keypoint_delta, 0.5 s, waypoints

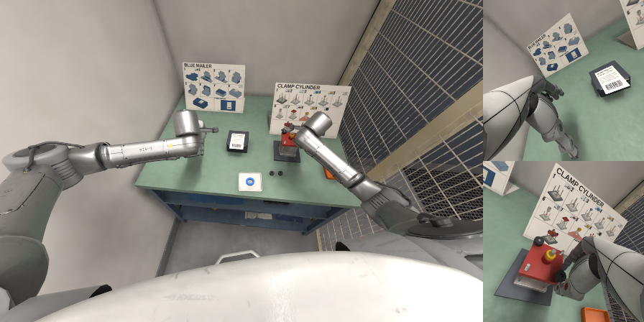R 299 614 563, -2 100 0, 33 1 94, 16, tips 15 28 134, 16 74 136, 7 47 75, -11 43 67. L -173 547 494, 0 100 0, 16 0 -99, 104, tips 9 10 133, 25 -112 135, 6 -113 135, -11 -113 131. Base. Camera 756, 0 82 58, 100 0 0

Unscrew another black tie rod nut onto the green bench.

R496499501500501522509500478t501512498i502486497m499501502r500500502 L499500500501500500501500500 B500500500
